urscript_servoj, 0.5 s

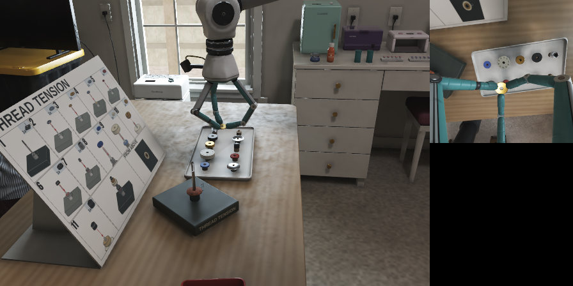R joints 76 47 -89 80 -98 80 -29, 573 -242 79, 0 0 -100, -45 -89 0, 19, tips 0 -15 166, 15 8 166, -14 7 167. Torso joints 470. Base. Camera 300 582 494, 30 -84 -45, -95 -32 -3
servoj([1.3341, 0.8157, -1.5543, 1.3983, -1.7133, 1.3899, -0.5092])
rq_move(227)
set_thumb([0.000, -0.015, 0.166])
set_index([0.015, 0.008, 0.166])
set_middle([-0.014, 0.007, 0.167])
set_torso([0.470])
set_base([0.000, 0.000, 0.0000])

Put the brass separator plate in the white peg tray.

servoj([1.2907, 0.9619, -1.5679, 1.2666, -1.6637, 1.3012, -0.8155])
rq_move(249)
set_thumb([0.000, -0.014, 0.165])
set_index([0.011, 0.007, 0.165])
set_middle([-0.011, 0.006, 0.164])
set_base([0.000, 0.000, 0.0002])
